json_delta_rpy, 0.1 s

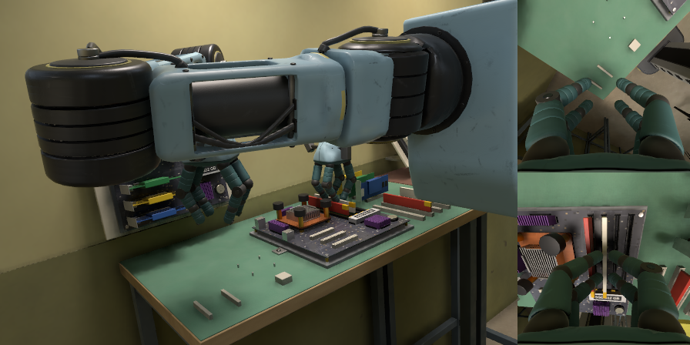R 477 -72 59, 0 8 -100, 0 -100 -8, 6, tips 19 -8 130, 19 14 131, -19 14 130, -19 -9 131. L 346 300 151, 0 0 -100, -79 -62 0, 33, tips 19 24 131, 19 -24 131, -19 -24 131, -19 24 131. Base. Camera -227 592 350, 82 -54 -22, -57 -82 -11

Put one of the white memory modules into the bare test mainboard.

{"right": {"position": {"x": -1.0, "y": -1.0, "z": 3.0}, "grip": 0.05}}
